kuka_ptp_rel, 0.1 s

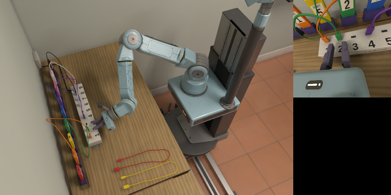R joints 28 61 55 117 42 -75 149, 683 81 68, 93 0 -36, 0 -100 0, 21. Torso joints 456. Base. Camera 727 872 1303, -23 -55 -80, -93 38 0

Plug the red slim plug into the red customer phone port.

PTP_REL {A1 0.24, A2 -1.59, A3 -0.20, A4 0.25, A5 -1.36, A6 2.61, A7 -2.66}
GRIP(18.4)
